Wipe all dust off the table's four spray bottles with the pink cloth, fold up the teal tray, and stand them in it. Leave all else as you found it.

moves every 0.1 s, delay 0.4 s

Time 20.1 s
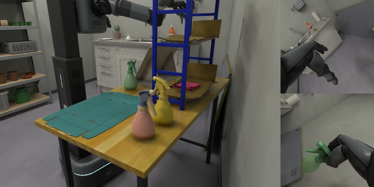C519 R577481652568572509553442562008t517531623i524557625m506553623r487556621e519492548 L414505736501600500429501430096t517513622i529394623m506393625r482393621e337516688

R449508503495500521500t503533486i498476488m500494497
R449508503495500521500
R449509504496499521500e502503522
R450509504496499521500e501503522
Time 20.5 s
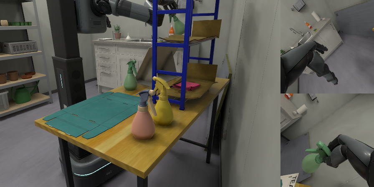C519 R555483654551586510561456566008t517531623i524557625m506553623r487556621e520492552 L414505736501600500429501430096t517513622i529394623m506393625r482393621e337516688

R452509503496499521500e502495518
R460507503496499517500e504489510
R471505502497500512500e504488505
R485503500499500507500e502492501
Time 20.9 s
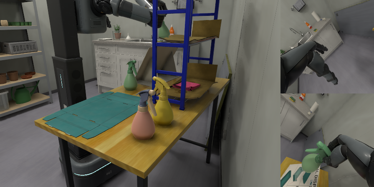C519 R535486655527596506569477569008t517530623i524557625m506553623r487556621e521493559 L414505736501600500429501430096t517513622i529394623m506393625r482393621e337516688

Re501495498
R500500500
hold
hold
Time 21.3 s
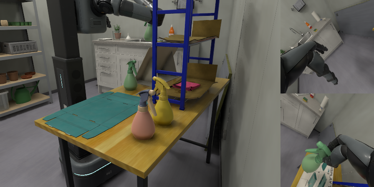C519 R517490656503600500571498570008t517530623i524557625m506553623r487556621e522490564 L414505736501600500429501430096t517513622i529394623m506393625r482393621e336516688

B496500500
B488500499
Ri498476488m500495498 B477500497
R497497496500500500500 B466500494
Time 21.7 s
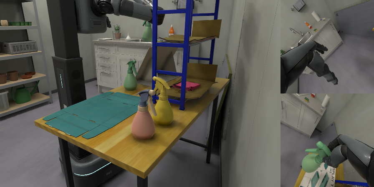C519 R516490656501600500571499570008t517530623i524557625m506553623r487556621e522489563 L414505736501600500429501430096t517513622i529394623m506393625r482393621e337516688

R496497496 B456500493
B449500492
B443501491
B438501490
